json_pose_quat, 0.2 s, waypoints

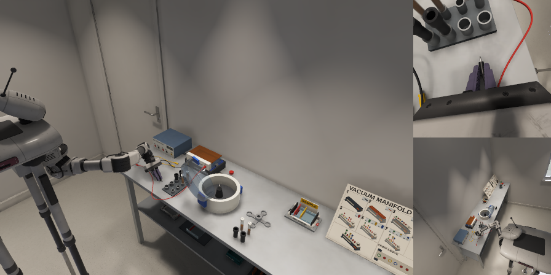R 711 -238 16, -2 -60 -80, -100 4 0, 11. Base. Camera -134 -1388 1177, 64 56 -52, 65 -76 -1
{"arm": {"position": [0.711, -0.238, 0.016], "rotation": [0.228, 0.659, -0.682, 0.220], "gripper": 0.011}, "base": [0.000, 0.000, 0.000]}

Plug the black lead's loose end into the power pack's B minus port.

{"arm": {"position": [0.712, -0.238, 0.021], "rotation": [0.226, 0.659, -0.682, 0.220], "gripper": 0.000}}
